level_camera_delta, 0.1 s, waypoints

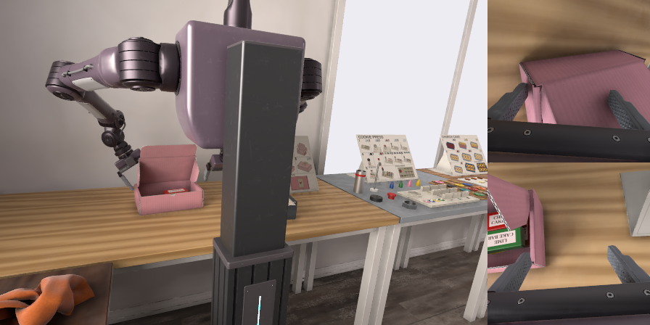R -82 331 1106, -27 78 56, 91 2 41, 104. L -394 364 1121, 53 84 10, 77 -53 37, 110. Base. Camera 1261, 1 23 97, 100 -6 0

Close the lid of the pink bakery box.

R508443518464549502481 L500500500500500500499 B500500501
